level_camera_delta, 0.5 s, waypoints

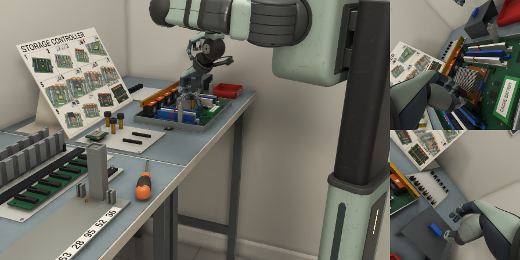R 17 344 1708, 0 100 1, -94 -1 35, 28, tips 13 19 104, 20 60 106, 5 59 105, -8 34 55. L 1 409 1393, 0 100 0, 73 0 -68, 11, tips 13 -25 105, 18 -52 106, 3 -45 105, -11 -42 102. Base. Camera 481, 1 36 93, 100 -2 0

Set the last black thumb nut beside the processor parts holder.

R500500500500500500501t500500500i500500500m500500500r500500500 L502501501500500500489t502481494i499515495m500504498r500499500 B500500500
